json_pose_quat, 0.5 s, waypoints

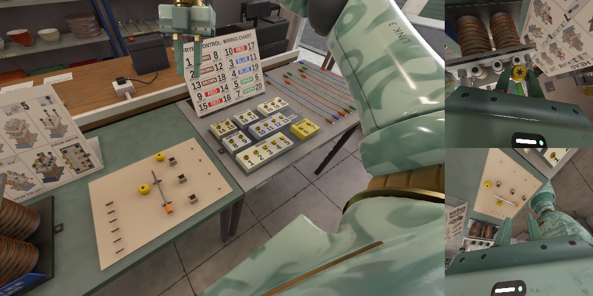R 532 -193 326, -28 27 -92, -70 -72 1, 30. L 557 472 229, 30 -74 -60, 89 0 45, 32. Base. Camera 149 -41 519, 54 -35 -76, -54 -84 0
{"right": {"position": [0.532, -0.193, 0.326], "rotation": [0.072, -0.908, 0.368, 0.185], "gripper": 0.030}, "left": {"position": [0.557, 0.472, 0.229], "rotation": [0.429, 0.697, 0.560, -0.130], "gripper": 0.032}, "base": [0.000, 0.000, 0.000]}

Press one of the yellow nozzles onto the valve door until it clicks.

{"right": {"position": [0.532, -0.194, 0.326], "rotation": [0.073, -0.908, 0.368, 0.184]}, "left": {"position": [0.558, 0.476, 0.222], "rotation": [0.437, 0.692, 0.558, -0.136], "gripper": 0.000}}
